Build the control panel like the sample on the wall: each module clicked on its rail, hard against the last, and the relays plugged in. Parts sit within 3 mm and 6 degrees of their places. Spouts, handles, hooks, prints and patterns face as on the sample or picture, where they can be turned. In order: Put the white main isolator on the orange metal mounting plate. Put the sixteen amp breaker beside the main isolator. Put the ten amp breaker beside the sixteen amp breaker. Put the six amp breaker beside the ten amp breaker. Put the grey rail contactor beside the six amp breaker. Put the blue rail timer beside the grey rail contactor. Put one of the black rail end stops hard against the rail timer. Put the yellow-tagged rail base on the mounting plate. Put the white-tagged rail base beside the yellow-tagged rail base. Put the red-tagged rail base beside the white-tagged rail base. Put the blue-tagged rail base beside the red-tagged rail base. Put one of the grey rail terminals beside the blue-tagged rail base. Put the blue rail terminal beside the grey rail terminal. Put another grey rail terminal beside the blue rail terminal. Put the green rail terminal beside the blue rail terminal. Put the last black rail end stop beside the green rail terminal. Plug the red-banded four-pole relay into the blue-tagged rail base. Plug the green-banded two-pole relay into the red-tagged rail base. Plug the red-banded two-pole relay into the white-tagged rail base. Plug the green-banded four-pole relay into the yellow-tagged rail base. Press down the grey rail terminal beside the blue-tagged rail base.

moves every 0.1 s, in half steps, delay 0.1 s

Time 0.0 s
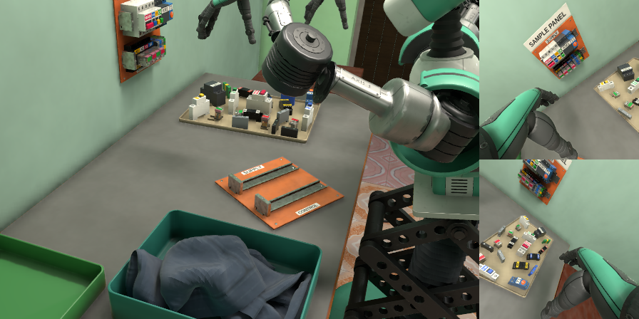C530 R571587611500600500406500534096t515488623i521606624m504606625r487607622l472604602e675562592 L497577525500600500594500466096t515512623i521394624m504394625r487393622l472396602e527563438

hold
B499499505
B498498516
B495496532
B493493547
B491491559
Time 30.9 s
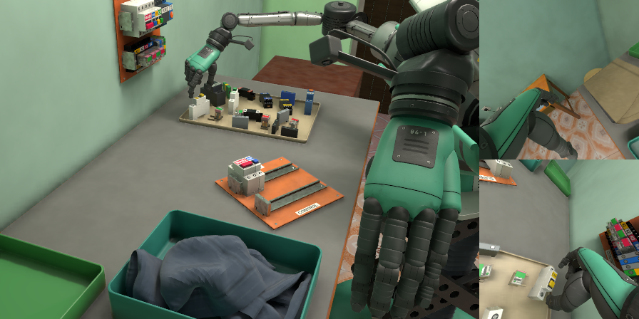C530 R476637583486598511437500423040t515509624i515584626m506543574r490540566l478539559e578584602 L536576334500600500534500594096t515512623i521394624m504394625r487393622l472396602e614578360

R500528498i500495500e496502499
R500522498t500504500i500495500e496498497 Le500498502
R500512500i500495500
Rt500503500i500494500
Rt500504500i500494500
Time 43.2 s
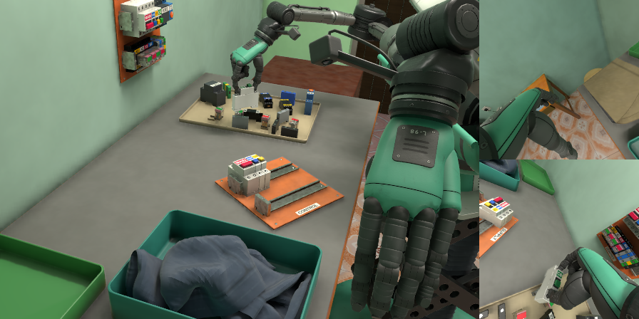C530 R511623553500600501406500465024t515519624i515572625m507543564r490541557l479540552e598584612 L536576334500600499534501594096t515512623i521394624m504394625r487393622l472396602e614578360

R521498390498570500500e408428453
R519498392500570502500m500501499r500502499l500501499
R519500392500570502500
R519500390498570502500e385426381
R521506390498570500500e393438358
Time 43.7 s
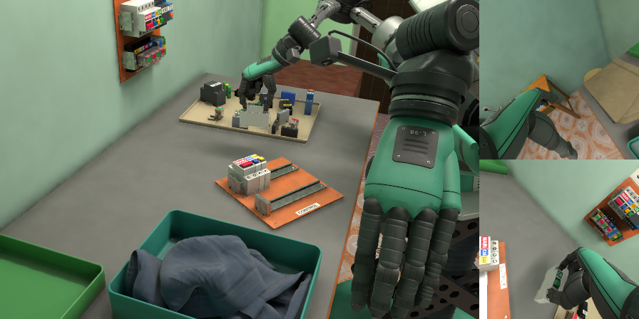C530 R516623523500600501404500528024t515519624i515572625m506545562r490543556l478541551e570565591 L536576334500600499534501594096t515512623i521394624m504394625r487393622l472396602e614578360

R521514390498570500500e406462352
R521524394498566500500e423486348
R518540414500554500500e445504374
R514548435500538500500e467508404
R508544465498522500500e486500437
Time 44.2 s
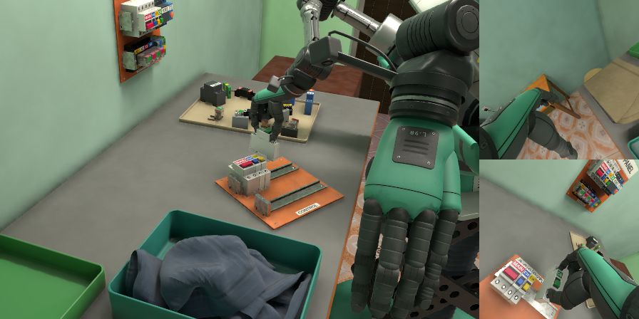C530 R522630497501600501435500576025t515519624i515572625m506545562r490543556l478542551e552561555 L536577334500600500534500594096t515512623i521394624m504394625r487393622l472396602e614578360

R504534486e494500471
R500516498498502502500
R500504500
R500498500500500500500
hold
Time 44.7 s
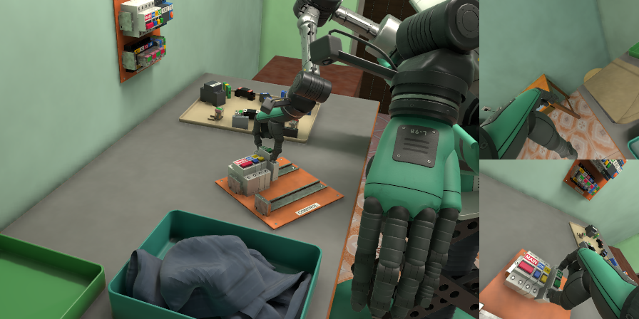C530 R522637493501600500440500580025t515519624i515572625m506545562r490543556l478542551e552561551 L536576334500600499534501594096t515512623i521394624m504394625r487393622l472396602e614578360

hold
hold
hold
hold
R496500497
R493502495
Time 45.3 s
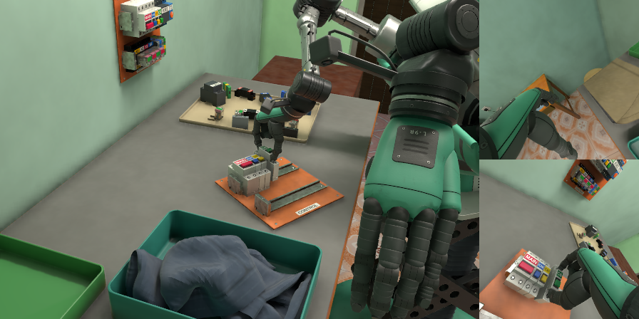C530 R522637493501600500440500580025t515519624i515572625m506545562r490543556l478542551e551561551 L536576334500600500534500594096t515512623i521394624m504394625r487393622l472396602e614578360

R493504495
R495506495
R498510498
R500514500
R500514500
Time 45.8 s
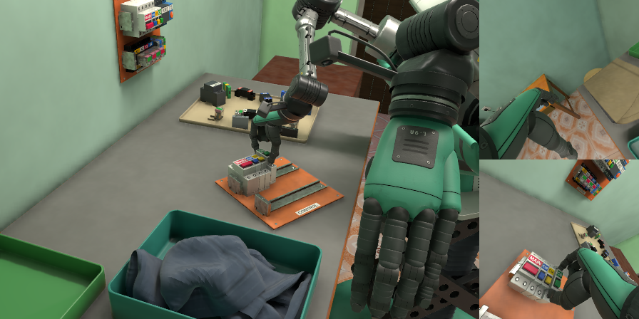C530 R520639492501600500440500580025t515519624i515572625m506545562r490543556l478541551e551563549 L536576334500600500534500594096t515512623i521394624m504394625r487393622l472396602e614578360

R500514500
R500516500
R502522500498500500500
R502528500
R500530500
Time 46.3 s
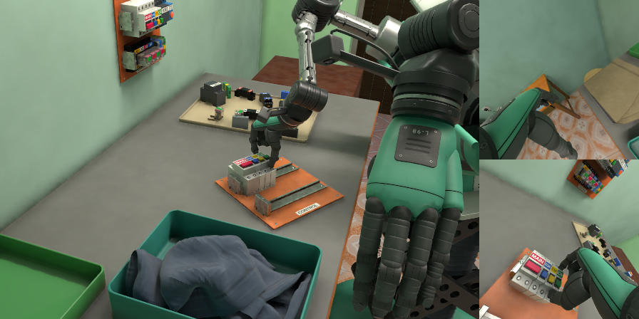C530 R520642492500600499440500580024t514519624i515572625m506545562r490543556l478541551e550564549 L537576334500600500534501594096t515512623i521394624m504394625r487393622l472396602e614578360

R502530500500500498500
hold
hold
hold
R500522500t502514498i502484497
R500512500t502511499i502487498
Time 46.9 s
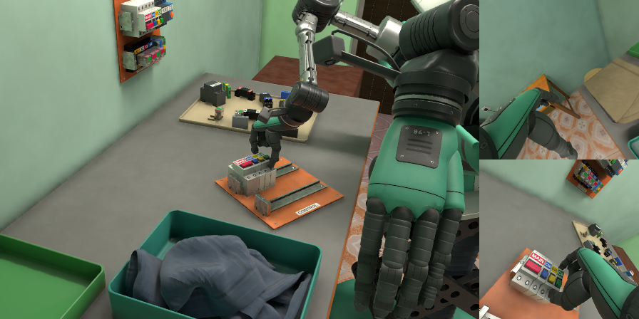C530 R520642492499600499441500581024t514519624i515572625m506545562r490543556l478541551e550565549 L537576334500600500534501594096t515512623i521394624m504394625r487393622l472396602e614578360

R500506500t501509499i501489498
R502500500t501508499i501491499e502494498
R502494500t501507499i501492499m500500501e504488499
R502492500t501506500i501493500r500500501l500500501e502494498
R502492500m500499502
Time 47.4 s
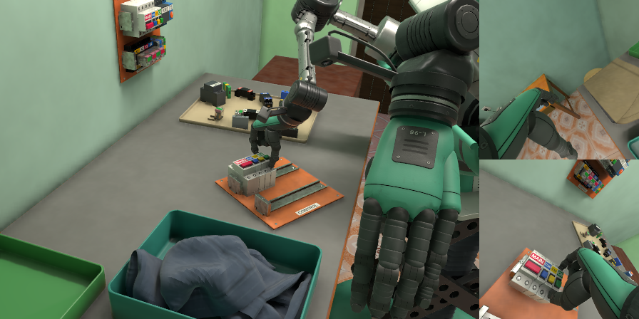C530 R520641492501600500440501580026t514518624i515573625m506545563r490543556l478541551e550563549 L536576334500600500534500594096t515512623i521394624m504394625r487393622l472396602e614578360

Rt501505500i501493499m500499502r500499502l501499502
Rm500499502r500499502
Rm500500502r500499502l501499502
Rt500504499i500495499l500500501
Rt500501500i500499500m500500499r500500499l500501500
R500494500t500499500i500501500
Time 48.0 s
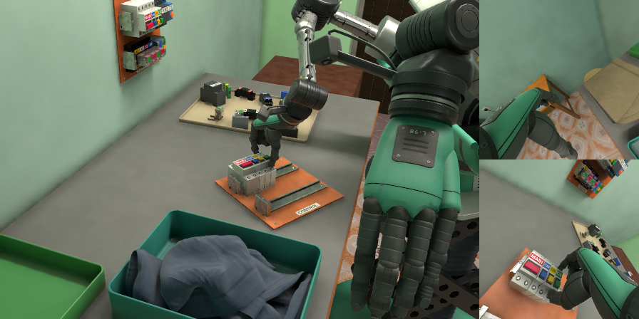C530 R520640492501600500440501580026t515518624i515573626m506544566r490542559l478541553e551563550 L536576334500600500534501594096t515512623i521394624m504394625r487393622l472396602e614578360

R500480500t500499500i500501500l500500499
R499466504t500498500i500502500
R495450521t500497500i500502500
R489442543500498500500t500494500i500507500m500500504r500500502l501499502
R478452577500496500500t500493500i500509500m500500506r500499504l501499504e529478571
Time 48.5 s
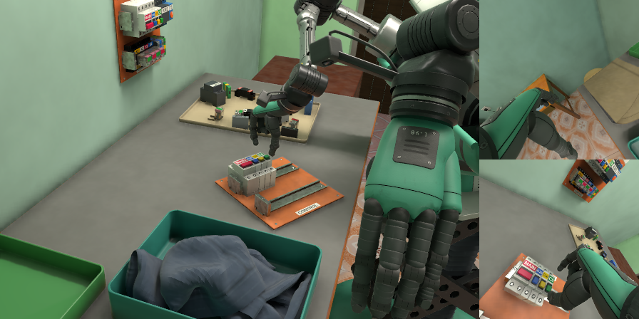C530 R519630496500600499440501580031t515514625i515577626m506544565r490542558l478541553e553559556 L536577334500600500534500594096t515512623i521394624m504394625r487393622l472396602e614578360

R469472608502494500500t500495500m500499507e537490597
R464488624500494500500m500500506e544504606
R464496626500494500500r500500502l500500502e549514603
R464498624502494500500r500500502e552522595
R465498622502494500500m500500501l500500502e554526583
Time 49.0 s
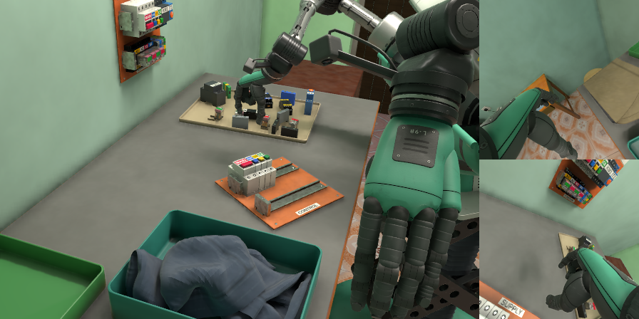C530 R510626528500600499435501576040t515509625i515584626m506544573r490541563l478540557e565560583 L536576334500600500534500594096t515512623i521394624m504394625r487393622l472396602e614578360

R465500622t500501500r500500502l500500502e557530578
R464500624500496500500r500500502e558534570
R464500624500494500500e555542561
R465498622502494500500r500499501e548550552
R464498624502494500500r500499501e548546544
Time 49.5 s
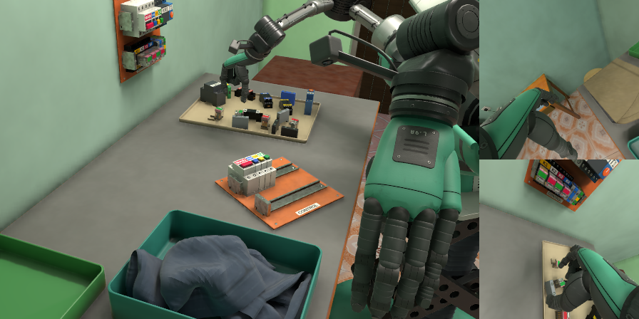C530 R500626562501600499432501573039t515510625i515584626m506543574r490541565l478540559e580571601 L536576334500600500534500594096t515512623i521394624m504394625r487393622l472396602e614578360

R462500624502494502500e543532533
R462500624502494502500
R463498622500494502500
R465502622500494500500
R465508618
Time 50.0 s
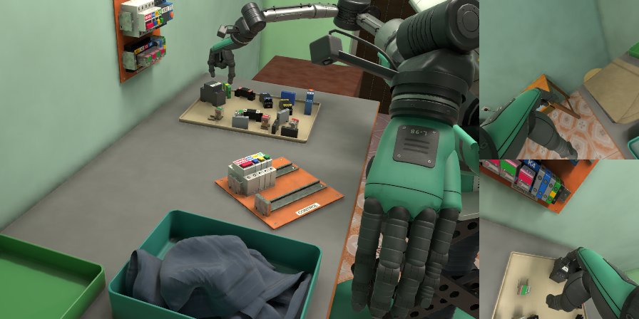C530 R491627596501600499427501569039t515510625i515584626m506543574r490540566l478540559e589579607 L536576334500600500534500594096t515512623i521394624m504394625r487393622l472396602e614578360

R468524600502496502500
R476536575502496502500
R486540540
R494536511
R498522500
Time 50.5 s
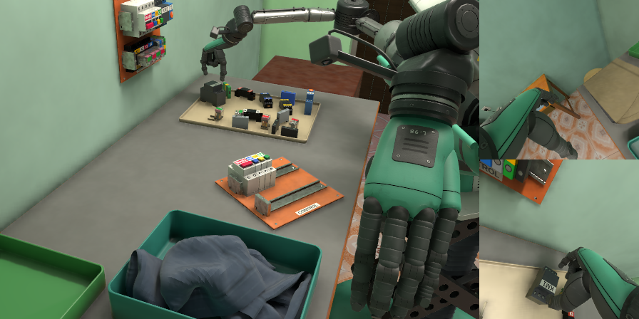C530 R485636613501600500426501567039t515510625i515584626m506543574r490540566l478540559e588581608 L536576334500600500534501594096t515512623i521394624m504394625r487393622l472396602e614578360

hold
R500500498
hold
hold
R500512498498498500500t500502500i500499500
R499524496498496500500t500504500i500496500
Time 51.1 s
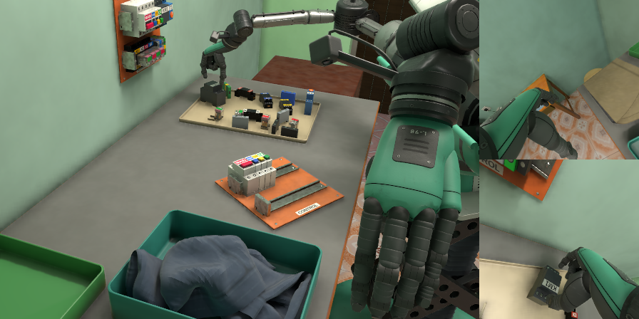C530 R485638613500600500426500567039t515510625i515584626m506543574r490540566l478540559e588582608 L536576334500600500534501594096t515512623i521394624m504394625r487393622l472396602e614578360

R500528498
R500522498t500504500i500496500
R500512500t500503500i500495500
R500504500t500503500i500494500
Rt500503500i500494500
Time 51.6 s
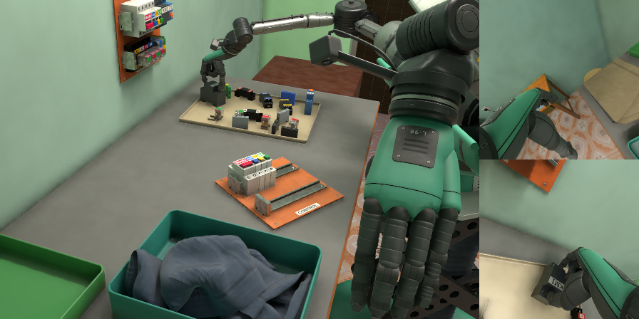C530 R485642612500600499425501566030t515515625i515577626m506543574r490540566l478540559e588583608 L536576334500600500534501594096t515512623i521394624m504394625r487393622l472396602e614578360

Rt500504500i500493500
Rt500504500i500499500
Rt500504500
R500496500t501504499i501493498
R500484500t501510498i502485497m500500497r500501498l501500498
R500466500t501516497i502479495r500500497
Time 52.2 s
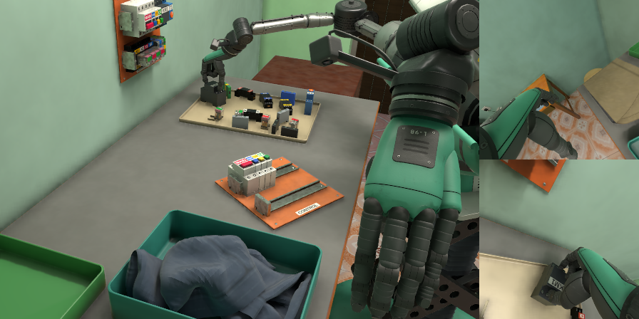C530 R485642612500600499425501566025t515518625i515573625m506543574r490540566l478540559e588583608 L536576334500600500534501594096t515512623i521394624m504394625r487393622l472396602e614578360

R500438500t501518497m500500497l501500497
R503416496500498500500t501519496i502483496m500500497r500500497
R506398487500490500500m500500497r500500497l500500498
R513396470500478500500m500500497r500500497l500500498e514482502
R523424441500458500500m500500497r500500497l500500498e527490508
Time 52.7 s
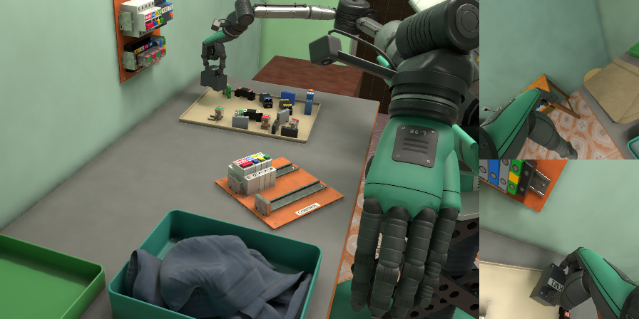C530 R486623610500600499421501562024t515518624i515571625m507544569r490540561l479540555e590580608 L536576334500600500534501594096t515512623i521394624m504394625r487393622l472396602e614578360

R533458416500438498500
R537484407500430498500t502517497m500500497r500501497l500501498
R537494405500428500500
R538500403500428500500
R538500403498430500500m500501498r499501499l500501498
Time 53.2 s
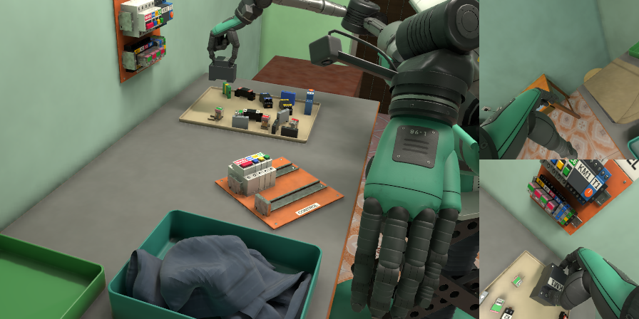C530 R495614588500600500400500508024t515518624i515571625m507544565r491541558l479541553e598583611 L536576334500600500534500594096t515512623i521394624m504394625r487393622l472396602e614578360

R538500403498428498500
R538500403498428498500
R536500402498428500500m500501499r500501499
R538502403498428498500
R538500401498428498500e474480488
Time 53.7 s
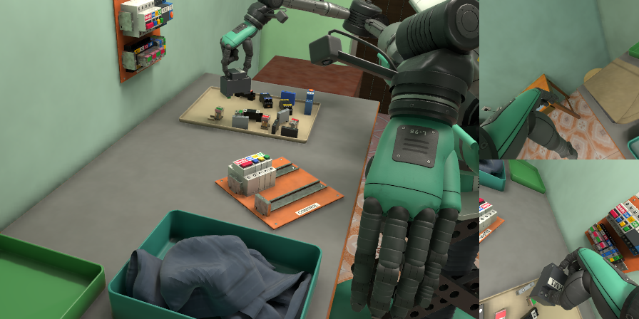C530 R504614562500600501416500445025t515518624i515571625m507545563r490542556l478542551e596583611 L536576334500600499534501594096t515512623i521394624m504394625r487393622l472396602e614578360

R538500403498430498500e466476485
R538498403498430500500e459472479
R538500403498428498500
R536498402498428498500
R536502402498428498500t501518496r500501500
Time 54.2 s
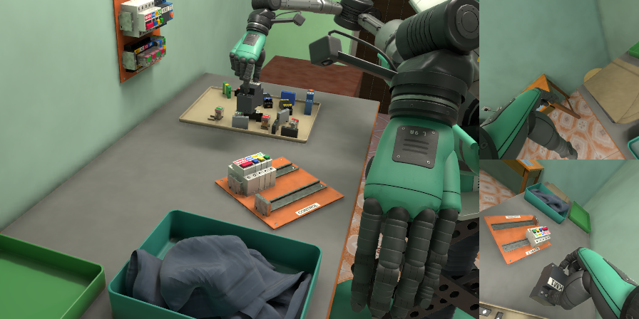C530 R514614535500600501468501405025t515518624i515571625m507545563r490542556l478542551e585576605 L536576334500600499534501594096t515512623i521394624m504394625r487393622l472396602e614578360

R538500403498430500500
R538500403498430500500e432476445
R537502405498430498500e431476436
R537508407500430498500e428486428
R531534418500438500500e434502431
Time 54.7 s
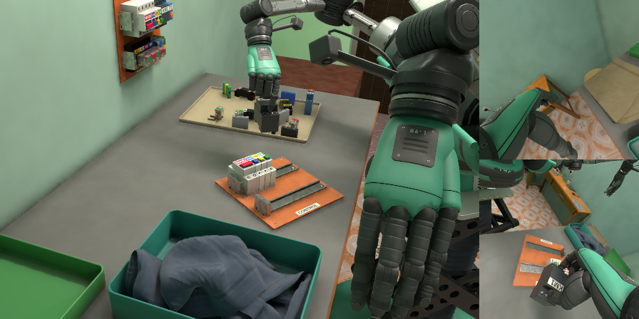C530 R524615509500600500533500406025t515518624i515572625m507545563r490543556l478542551e566571589 L536576334500600499534501594096t515512623i521394624m504394625r487393622l472396602e614578360

R525562433498452500500e448518443
R516580464498474500500e468526469
R506578489498492500500e485526490
R502562502
R502542502
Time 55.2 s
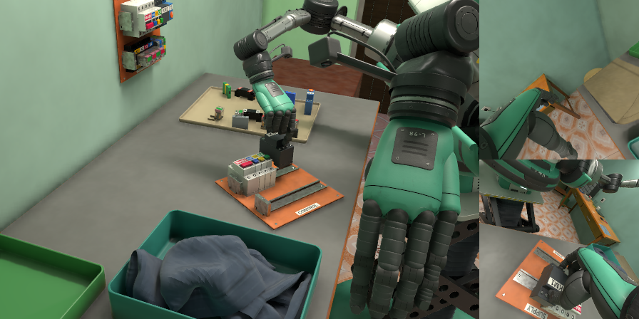C530 R528633497500600500560500420025t515518624i515572625m507545563r490543556l478542551e558576581 L536576334500600500534500594096t515512623i521394624m504394625r487393622l472396602e614578360

R500520500500500500500
hold
hold
hold
hold
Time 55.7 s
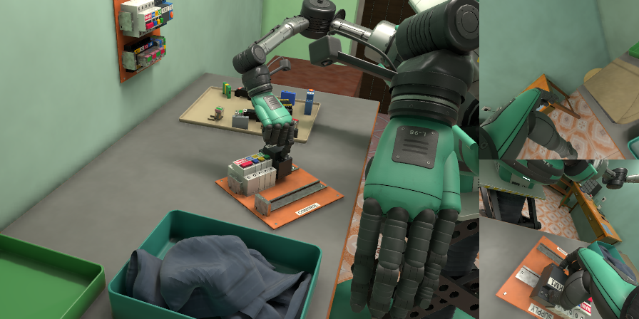C530 R528637497500600500560500420025t515518624i515572625m507545563r490543556l478542551e558578581 L536577334500600500534500594096t515512623i521394624m504394625r487393622l472396602e614578360

hold
R498500498499500504500
R495502495497502506500
R495504495
R496506497498500502500
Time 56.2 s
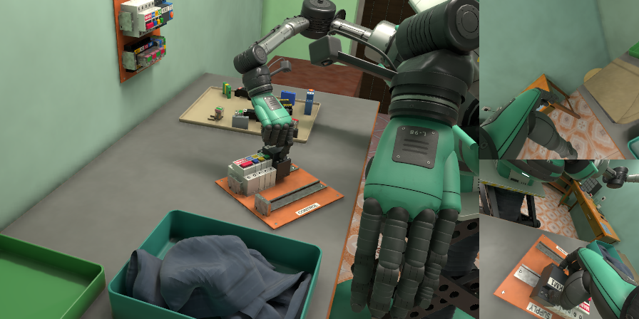C530 R527638497498600499559500419025t515518624i515572625m507545563r490543556l478542551e558578581 L536576334500600500534500594096t515512623i521394624m504394625r487393622l472396602e614578360

R498510498
R500512498
R500514500
R500514500
R500516500
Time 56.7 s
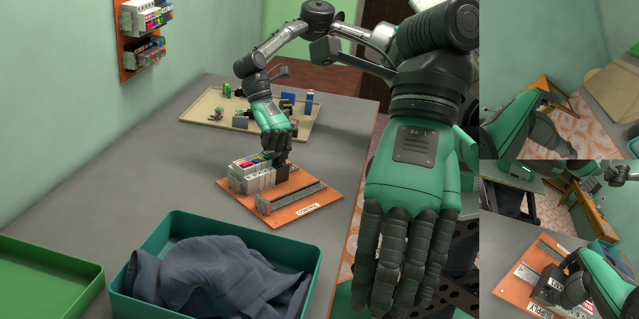C530 R527641496497600498559500419025t515518624i516571625m507545563r490543556l478542551e558580581 L536576334500600500534501594096t515512623i521394624m504394625r487393622l472396602e614578360

R500522500
R500528500
R500532502
R500534502
hold
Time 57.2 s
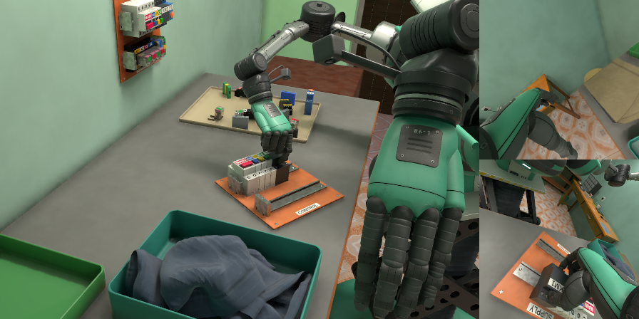C530 R527642496497600497559500419026t515517624i516570625m507545563r490543556l478542551e558581581 L537576334500600500534501594096t515512623i521394624m504394625r487393622l472396602e614578360

hold
R497522504t501515498i501487498e498500498
R497514504t501513499i501490499e500494498
R498506502t501511499i501492499
R498500502t501509500i501493499
R500494502t500507500i500493499m500500501
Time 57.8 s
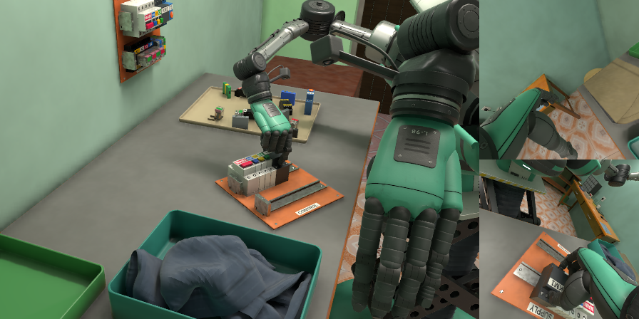C530 R527641496497600498559500419026t515517624i516571625m507545563r490543556l478542551e558579581 L536576334500600500534501594096t515512623i521394624m504394625r487393622l472396602e614578360

R500492500i500494499m500499502r500500501l500500501
R500492500t500506499
R500494500t500505499m500499502r500499502l501499502
Ri501494499m500500502l501499502
Rm500500502r500499502
R500496500t500506499i501493498
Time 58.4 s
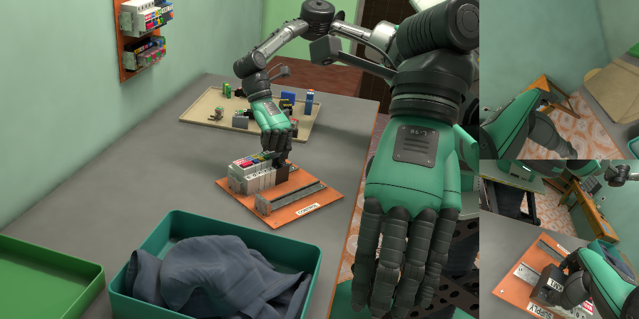C530 R527640496497600498559500419026t515517624i515572626m507544566r490542559l479541553e558579581 L536576334500600500534501594096t515512623i521394624m504394625r487393622l472396602e614578360

R500494500i500492498
R500492500t500507499r500500499
Rm500500499
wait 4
Rt500503500i501496500
R500492500t500501500i500501500
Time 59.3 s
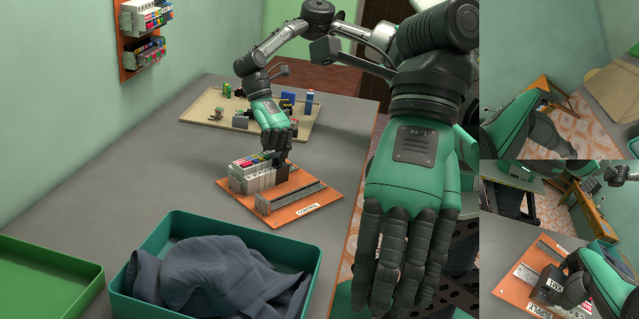C530 R527640496497600498559500419026t515517624i515572625m507544566r490542558l479540553e558579581 L536576334500600500534500594096t515512623i521394624m504394625r487393622l472396602e614578360

R500480500t500499500
R503470505t500498500i500502500
R510462528500506500500t500497500i500502500
R520460556500514500500t500493500i500509500m500499504r500499503l500499502
R531472586500520500500i500510500m500500506r500499505l500498503e569496578
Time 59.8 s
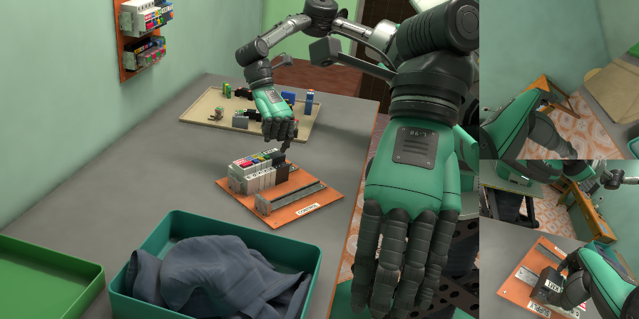C530 R529632502497600498555500417031t515514625i515576625m507544566r490541559l479540554e563577587 L536577334500600500534500594096t515512623i521394624m504394625r487393622l472396602e614578360

R538488607500524500500t500496500m500500506r500500504l501498503e591506589
R542496618500528498500m500500505r500501503l501499503e606522588
R544498620502528498500r500500502
R544502620502528498500
R542502618501528496500r499500502l500500501
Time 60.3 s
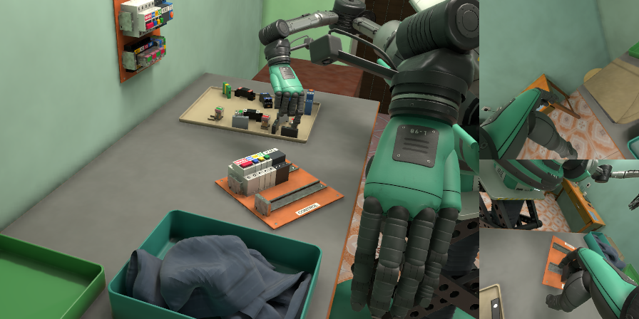C530 R540630533497600499533500406039t515510624i515584625m507543574r490541564l479538558e592584609 L536576334500600500534500594096t515512623i521394624m504394625r487393622l472396602e614578360

R540500618501528496500r500500502
R540500620502526498500l500500501
R542500620502526498500r500499501l500501501e611554505
R542500620503528496500
R542500620501528496500
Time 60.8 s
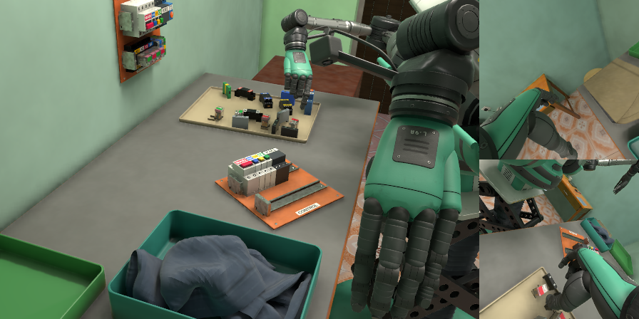C530 R551630564498600499507499400039t515510624i515584625m507544574r490540566l479539559e623598614 L536577334500600500534500594096t515512623i521394624m504394625r487393622l472396602e614578360

R541500622501528496500
R541502622502528498500e568532480
R542504618502526498500
R536510605500522498500
R529518586501518496500
